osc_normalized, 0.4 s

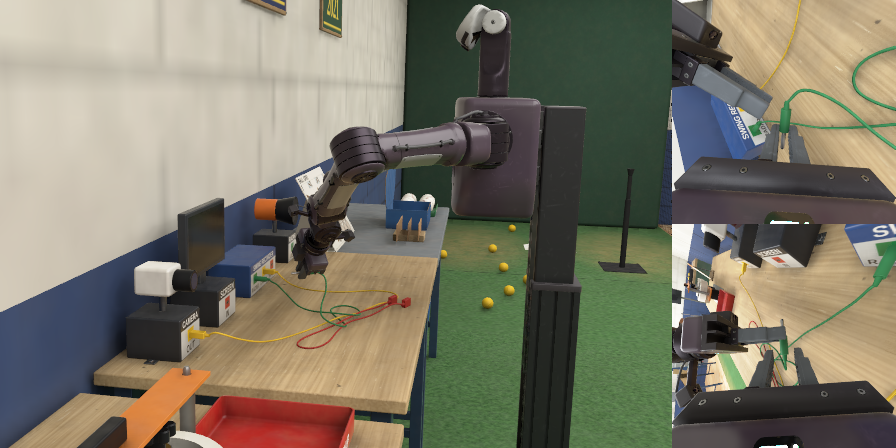R 496 -42 115, 4 78 -62, 40 -58 -71, 29. L 513 5 95, 40 -59 -71, -40 58 -71, 13. Base. Camera 105 1804 558, 17 -97 -18, -98 -18 2

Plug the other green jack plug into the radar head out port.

[-0.009, 0.144, -0.111, 0.000, 0.004, -0.020, 0.48, 0.000, 0.000, 0.000, 0.000, 0.000, 0.000, 1.00, 0.000, 0.000, 0.000]
